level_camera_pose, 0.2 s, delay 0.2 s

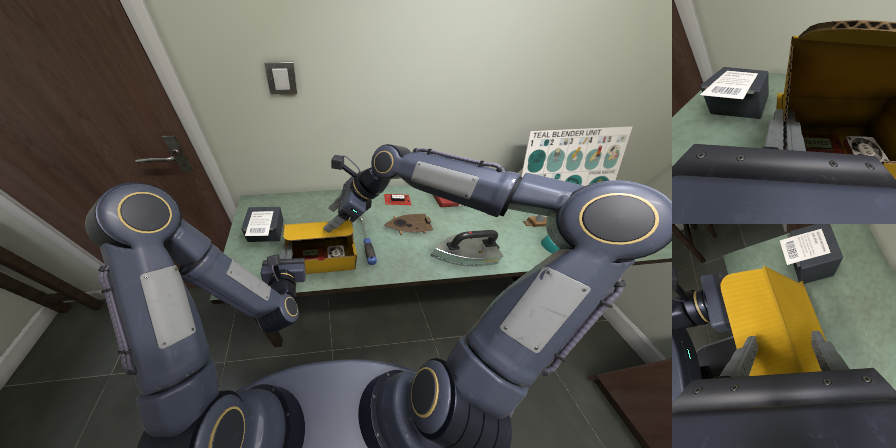R -13 435 428, -58 81 8, 15 1 99, 69. L -148 549 409, -9 22 97, 100 2 8, 2. Base. Camera 645, 0 73 68, 100 0 0
R497609357442581508515501599069 L463637352491522597600502508002 B500500500

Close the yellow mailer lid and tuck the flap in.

R497624360442581509515500599069 L463637352491523597600501508000
